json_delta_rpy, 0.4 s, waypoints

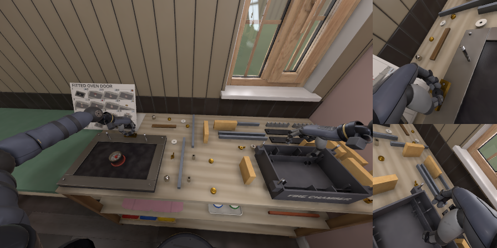R 508 -402 185, 0 0 -100, 82 57 0, 63, tips 15 8 124, 23 86 126, 6 86 125, -10 40 66, -21 39 60. L 595 424 60, 0 1 -100, -86 51 0, 15, tips 16 -32 124, 24 -61 125, 8 -64 126, -10 -42 56, -22 -42 51. Base. Head 8 42. Camera 132 11 598, 73 11 -67, 14 -99 0

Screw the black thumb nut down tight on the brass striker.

{"right": {"position": {"x": 0.4, "y": 0.6, "z": 0.1}, "thumb": {"thumb_x": 0.1, "thumb_y": -0.4, "thumb_z": 0.0}, "middle": {"middle_x": 0.0, "middle_y": 0.2, "middle_z": 0.0}, "ring": {"ring_x": -0.1, "ring_y": -0.1, "ring_z": 0.0}, "little": {"little_x": 0.3, "little_y": 0.1, "little_z": 0.0}}, "left": {"position": {"x": 1.4, "y": 3.7, "z": -1.0}, "rotation": {"roll": -0.2, "pitch": 0.5, "yaw": -39.6}, "grip": 0.00, "thumb": {"thumb_x": 0.7, "thumb_y": -30.2, "thumb_z": -13.7}, "index": {"index_x": -2.7, "index_y": 14.6, "index_z": -5.9}, "middle": {"middle_x": -2.9, "middle_y": 19.0, "middle_z": -8.9}, "ring": {"ring_x": -0.3, "ring_y": -0.2, "ring_z": -0.2}, "little": {"little_x": 0.5, "little_y": 0.4, "little_z": 0.2}}}
